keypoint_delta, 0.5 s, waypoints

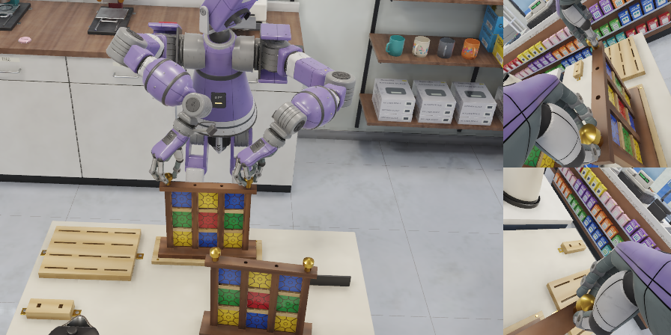R -188 1070 1441, 0 100 0, -82 0 -58, 19, tips 15 30 124, 24 61 125, 7 66 124, -10 43 56. L 41 1072 1445, -1 100 -1, 93 1 36, 20, tips 14 -30 124, 24 -65 126, 6 -64 125, -11 -43 56. Base. Camera 1367, 3 58 81, 100 -5 0

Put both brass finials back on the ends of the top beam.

R499499500490500487511500513t503522493i499494498m499486494r500500500 L501500500487499490512499511t502480493i498513496m500508497r500500500 B500500500
